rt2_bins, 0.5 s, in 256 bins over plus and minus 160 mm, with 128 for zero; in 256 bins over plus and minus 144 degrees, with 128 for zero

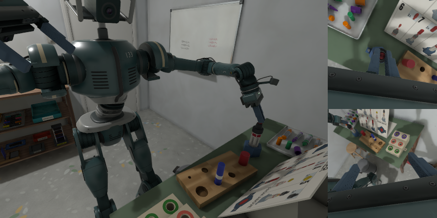R 332 -213 450, 47 57 -67, 68 -72 -13, 110. L 501 448 175, 49 14 -86, 28 -96 0, 12. Base. Camera 738 -235 496, -72 55 -43, 60 80 2

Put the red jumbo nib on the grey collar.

0 128 128 128 128 128 128 0 128 128 123 128 128 128 255 128 128 128
